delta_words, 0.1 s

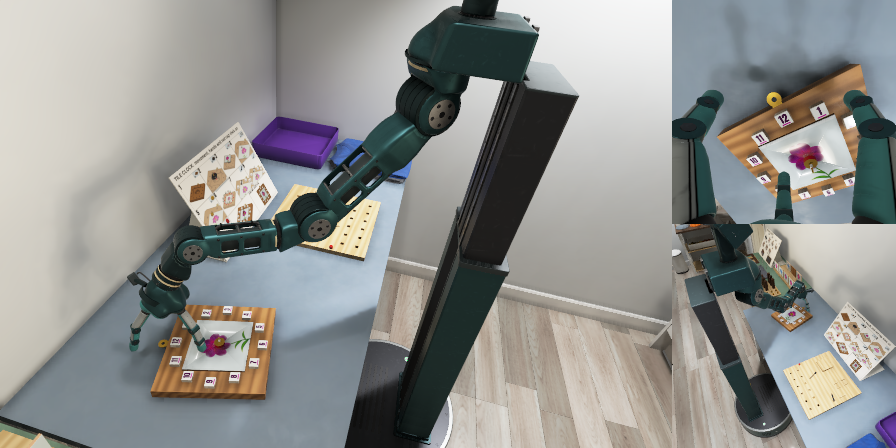R -309 784 590, 0 100 -1, 84 0 55, 148, tips 0 -84 152, 72 42 153, -72 42 153. Base. Camera 857, 5 60 80, 100 -9 0

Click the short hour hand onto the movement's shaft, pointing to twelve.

R right 1 away 1t500502500i499500500m501500500 B500500500
